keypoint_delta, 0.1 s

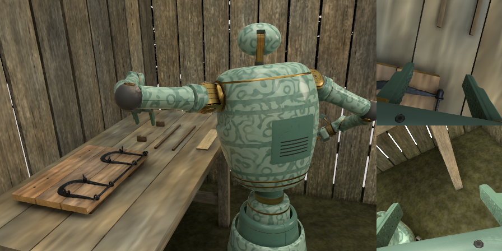R 636 721 1665, -78 54 31, 44 13 89, 110. L -217 468 1365, 9 96 27, 94 1 -33, 70. Base. Camera 1448, -2 34 94, 100 5 0

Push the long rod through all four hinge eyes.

R500500500 L500488510500501501500501502 B500500500
